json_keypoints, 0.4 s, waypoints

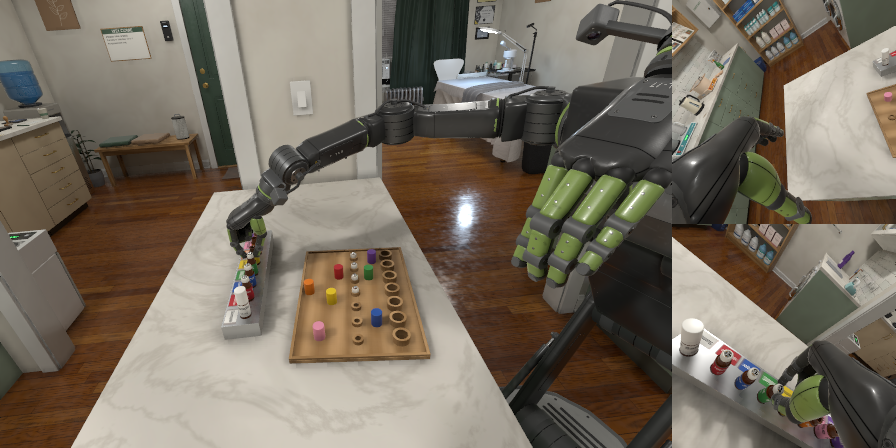R 677 -405 92, 4 -1 -100, 95 -31 4, 3, tips 15 34 124, 16 60 125, 7 44 65, -10 42 58, -22 41 52. L 448 129 335, 0 0 -100, -100 0 0, 96, tips 15 12 123, 21 -106 124, 4 -106 125, -13 -107 122, -28 -104 102. Base. Camera 746 290 511, -33 -81 -48, -91 41 -6
{"right": {"points": [672.2, -403.8, 211.7, 665.6, -401.5, 91.3, 688.0, -408.7, 92.2], "thumb": [14.8, 33.5, 124.2], "index": [15.6, 59.8, 125.4], "middle": [6.8, 44.2, 65.3], "ring": [-10.1, 42.4, 57.7], "little": [-21.7, 41.4, 52.3]}, "left": {"points": [448.1, 128.6, 455.4, 389.7, 128.6, 335.5, 505.7, 128.7, 335.2], "thumb": [15.0, 12.0, 123.1], "index": [21.1, -105.6, 124.2], "middle": [4.0, -106.2, 125.3], "ring": [-12.5, -106.9, 121.5], "little": [-28.1, -104.4, 102.2]}, "base": [0.0, 0.0, 0.000]}

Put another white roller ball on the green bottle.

{"right": {"points": [672.2, -403.7, 211.3, 661.9, -400.3, 90.8, 691.8, -410.0, 92.0], "thumb": [14.7, 28.6, 124.3], "index": [15.1, 64.5, 125.5], "middle": [6.7, 44.2, 65.6], "ring": [-10.4, 42.1, 58.0], "little": [-21.2, 40.9, 52.7]}, "left": {"points": [448.4, 128.4, 455.3, 390.0, 128.5, 335.5, 506.0, 128.5, 335.1]}, "base": [-0.1, -0.1, 0.000]}
